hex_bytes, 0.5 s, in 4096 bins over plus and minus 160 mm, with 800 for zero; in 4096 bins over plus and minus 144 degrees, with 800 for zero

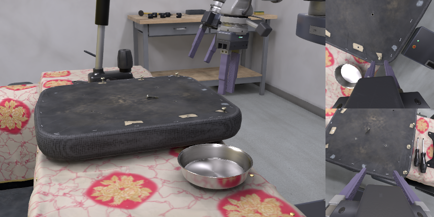R 114 220 1157, -41 88 -22, -47 0 88, 80. L 154 247 875, -9 100 -3, 68 8 73, 26. Camera 378, 0 32 95, 100 1 0

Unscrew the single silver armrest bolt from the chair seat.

8008008008008008000008087DF80A7C87E787AAC5
